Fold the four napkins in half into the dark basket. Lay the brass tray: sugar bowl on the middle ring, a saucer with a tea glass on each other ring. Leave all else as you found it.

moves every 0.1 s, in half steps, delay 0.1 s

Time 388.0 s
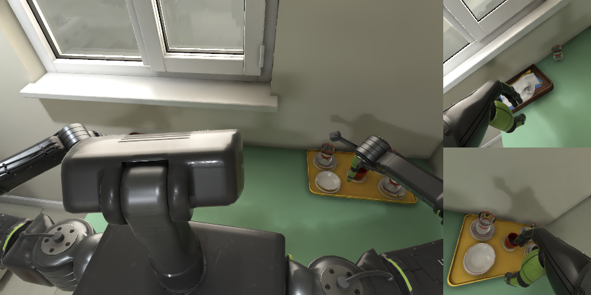C545 R597674393495600505565499576066t515506624i524588625m507588625r490540566l478540559e612616301 L420658398512599500476503403021t515471624i523435626m507435625r490460566l479461560e350614323

R403508519500490500500
R402508523500490500500
R404506527500492500500e468500573
R406508532e461504575
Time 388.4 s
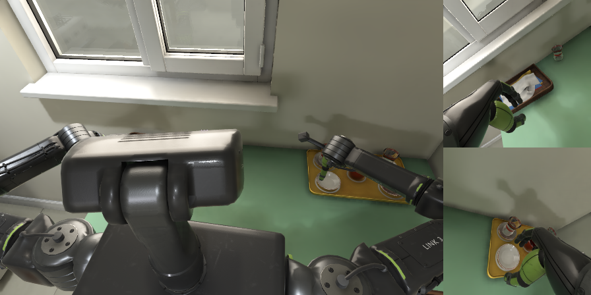C545 R576676397495600504560500580066t515506624i524588625m507588625r490540566l478540559e608618313 L420658398512599500476503403021t515471624i523435626m507435625r490460566l479461560e350614323

R409510534e455510575 Le500498500
R409512537
R410516536500498500500
R410508536
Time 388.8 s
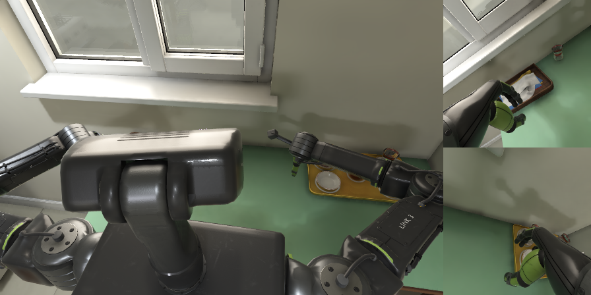C545 R555679405495600503559500581066t515506624i524588625m507588625r490540566l478540559e598619330 L420658398512599499476502403021t515471624i523435626m507435625r490460566l479461560e350614323

R414512534
R419512535
R421512535
R426510533
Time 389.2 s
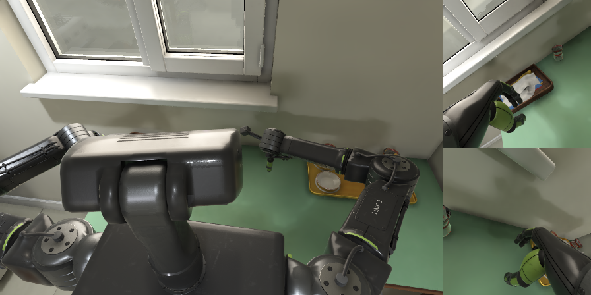C545 R536682414494600503558500581066t515506624i524588625m507588625r490540566l478540559e584622344 L420658398513599500476503403021t515471624i523435626m507435625r490460566l479461560e350614323

R431506533
R437504532
R443504532503500500500
R448502532
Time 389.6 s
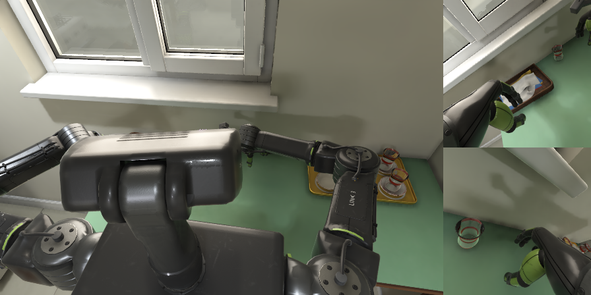C545 R520684421494600503558501581066t515506624i524588625m507588625r490540566l478540559e569624353 L420658398513599500476503403021t515471624i523435626m507435625r490460566l479461560e350614323

R455502527
R460500524
R467500522
R476500519
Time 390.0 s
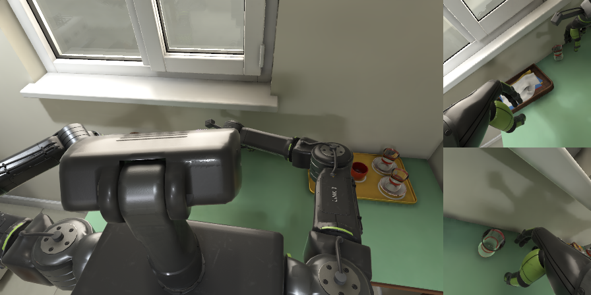C545 R510685428494600504558500581066t515506624i524588625m507588625r490540566l478540559e557625358 L420658398513599500476503403021t515471624i523435626m507435625r490460566l479461560e350614323

R488498508
hold
hold
hold
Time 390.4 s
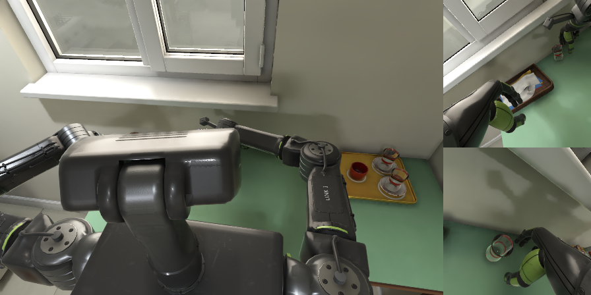C545 R506685431494600504558500581066t515506624i524588625m507588625r490540566l478540559e553626359 L420658398513599500476503403021t515471624i523435626m507435625r490460566l479461560e350614323

R501498498
hold
R497498500
R492500503
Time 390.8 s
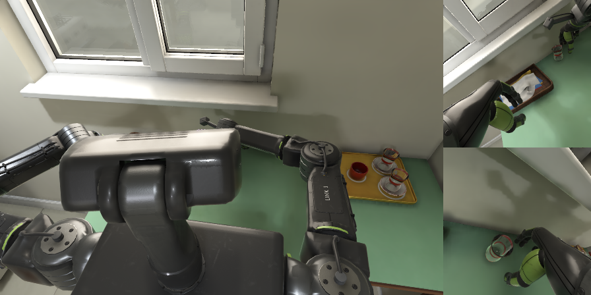C545 R506685431494600504558500581066t515506624i524588625m507588625r490540566l478540559e553626359 L420658398513599500476503403021t515471624i523435626m507435625r490460566l479461560e350614323

R485500508
R481500513
R477500514
R477500514
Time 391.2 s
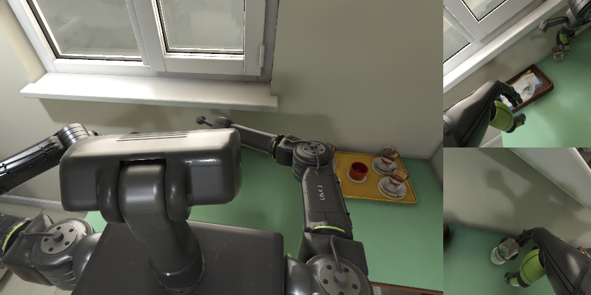C545 R502686434494600504558500581066t515506624i524588625m507588625r490540566l478540559e548626360 L420658398513599500476503403021t515471624i523435626m507435625r490460566l479461560e350614323

R481498513
R484498510
R489498506
hold
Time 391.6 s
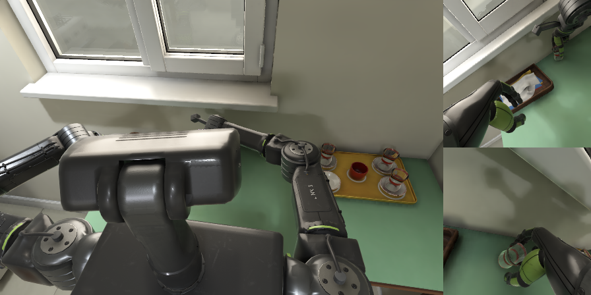C545 R498686437494600504558500581066t515506624i524588625m507588625r490540566l478540559e541626361 L420658398513599500476503403021t515471624i523435626m507435625r490460566l479461560e350614323

R501498498
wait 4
R504498498
hold
hold
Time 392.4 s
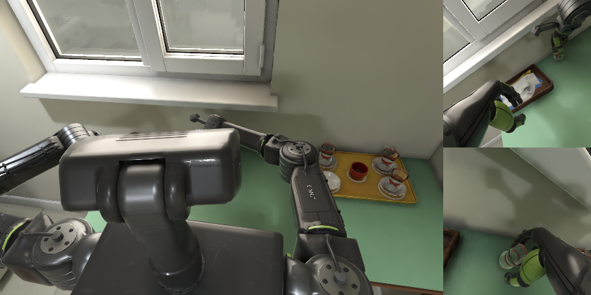C545 R498686437494600504558500581066t515506624i524588625m507588625r490540566l478540559e540626361 L420658398513599500476503403021t515471624i523435626m507435625r490460566l479461560e350614323

hold
Rt500506500i500494500m500495500
hold
Rm500495500
Rt500504500i500495500m500495500
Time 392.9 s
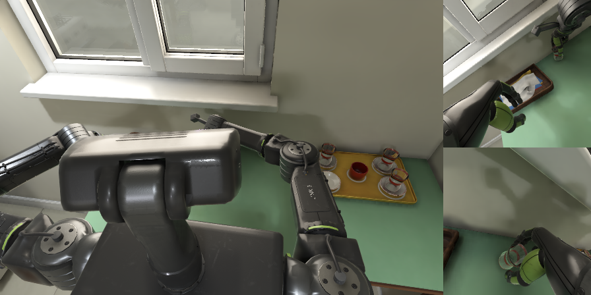C545 R498686437494600504558500581057t515511624i524583625m507583625r490540566l478540559e541626361 L420658398513599500476503403021t515471624i523435626m507435625r490460566l479461560e350614323

Rt500504500i500495500m500495500
Rt500504500i500495500m500495500
Rt500504500i500495500m500495500
Rt500504500i500495500m500495500
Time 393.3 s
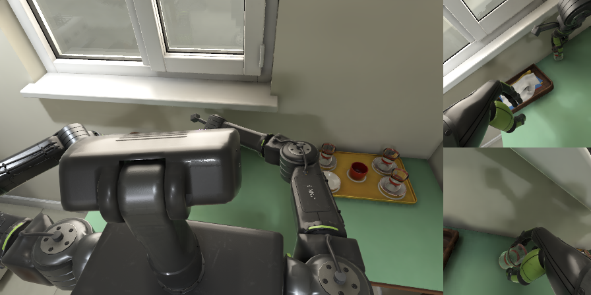C545 R498686437494600504558500581047t515515624i524577625m507577625r490540566l478540559e541626361 L420658398513599500476503403021t515471624i523435626m507435625r490460566l479461560e350614323

Rt500504500i500495500m500495500
Rt500504500i500495500m500495500
Rt500504500i500498500m500495500
Rt500499500i499501500m500498500
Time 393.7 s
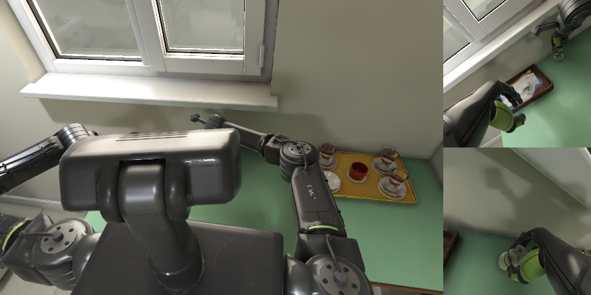C545 R498686437494600504558500581039t515518624i524572625m507572626r490540566l478540559e541626361 L420658398513599500476503403021t515471624i523435626m507435625r490460566l479461560e350614323

Rt500504499i499498499
Rt500509498i499495499m500497498r500501498l501500498
Rt500509499r500500497
Rm500496499r500500497l501500497
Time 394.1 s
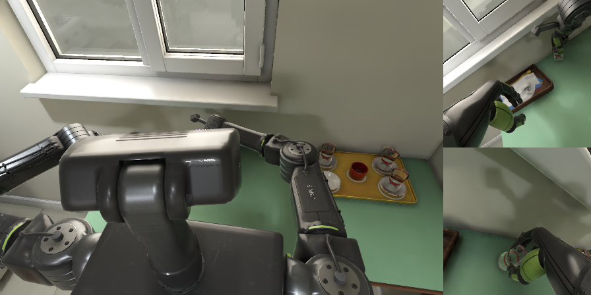C545 R498686437494600504558500581037t515519624i524572625m507571625r490541565l479540558e541626361 L420658398513599500476503403021t515471624i523435626m507435625r490460566l479461560e350614323

Rt501508499r500500497
Rr500500497l500500498
Rr500500497l500500498
hold
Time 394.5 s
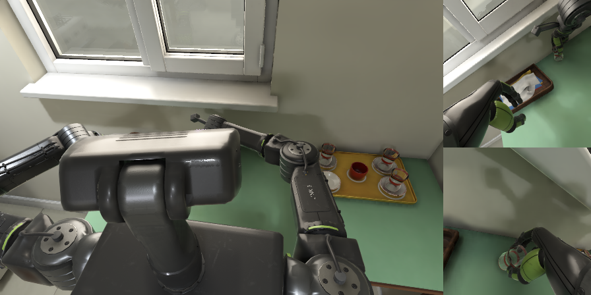C545 R498686437494600504558500581037t515519624i524572625m507571625r490540561l479540555e541626361 L420658398513599500476503403021t515471624i523435626m507435625r490460566l479461560e350614323

Rr500501497l500501498
R504492495
R509484489
R515480483r499501499l500501498
